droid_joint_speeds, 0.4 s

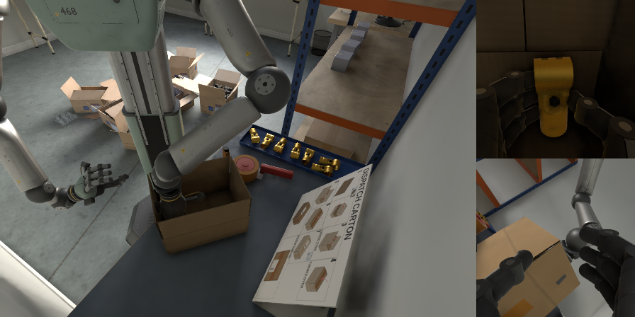R joints 19 27 -83 49 -37 94 12, 268 -49 146, -4 89 46, 43 -40 81, 50, tips 0 -34 145, 23 33 146, 0 33 147, -23 33 147. L joints 59 32 -111 97 -49 -37 -19, 402 147 35, 14 0 -99, 96 24 13, 26, tips 0 20 144, 23 -20 145, 0 -24 147, -23 -22 146. Torso joints 927. Base. Camera 809 291 776, -69 7 -72, 6 100 4

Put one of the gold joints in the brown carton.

[0.00, 0.00, 0.00, 0.00, 0.00, 0.00, 0.00, 0.60, 0.000, 0.000, 0.000, 0.000, 0.000, 0.000, 0.000, 0.000, 0.000, 0.000, 0.000, 0.000, -0.02, -0.02, -0.01, -0.04, 0.03, 0.01, -0.03, 0.90, 0.000, 0.035, 0.015, 0.000, 0.000, 0.000, 0.000, -0.032, 0.010, 0.000, -0.024, 0.009, -0.001, 0.000, 0.000, 0.000]
